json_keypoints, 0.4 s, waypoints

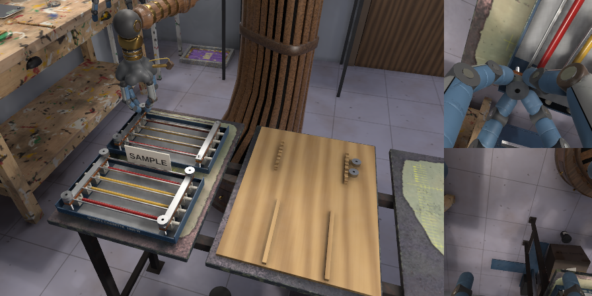R 462 -354 236, 0 0 -100, 0 100 0, 195, tips 0 -110 179, 109 0 179, 0 109 179, -109 0 179. L 630 77 68, 0 0 -100, -22 98 1, 22, tips 0 21 180, 22 1 179, -5 -20 179, -20 -1 179. Camera 1049 1027 730, -48 -59 -65, -77 63 -1
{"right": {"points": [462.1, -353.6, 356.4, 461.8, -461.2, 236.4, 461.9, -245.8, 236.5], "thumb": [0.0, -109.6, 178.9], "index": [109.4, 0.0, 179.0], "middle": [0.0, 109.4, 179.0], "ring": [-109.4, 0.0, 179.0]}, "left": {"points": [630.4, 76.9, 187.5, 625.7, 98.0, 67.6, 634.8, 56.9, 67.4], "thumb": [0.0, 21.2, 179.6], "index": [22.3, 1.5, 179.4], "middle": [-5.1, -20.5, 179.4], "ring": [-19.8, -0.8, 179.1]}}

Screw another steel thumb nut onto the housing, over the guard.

{"right": {"points": [462.1, -353.5, 356.4, 461.8, -461.1, 236.3, 461.8, -245.7, 236.5]}, "left": {"points": [628.3, 77.7, 187.8, 619.8, 101.6, 67.7, 637.7, 53.2, 67.9], "thumb": [0.0, 26.4, 178.4], "index": [27.9, 1.3, 179.0], "middle": [-3.4, -26.7, 179.2], "ring": [-25.3, -1.3, 178.1]}}
